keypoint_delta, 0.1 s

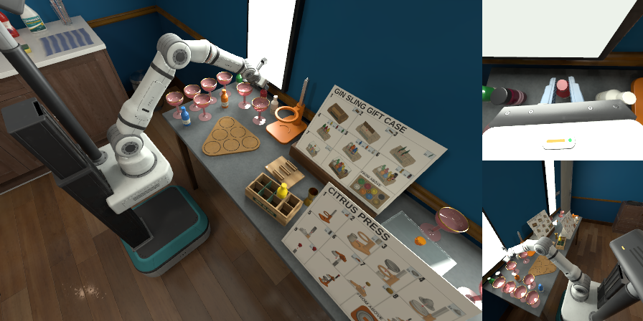R 132 750 1108, 48 74 47, 70 1 -72, 23. Base. Camera 857, 0 79 62, 100 0 0

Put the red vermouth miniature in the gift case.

R500500500516501484484500517 B500500500
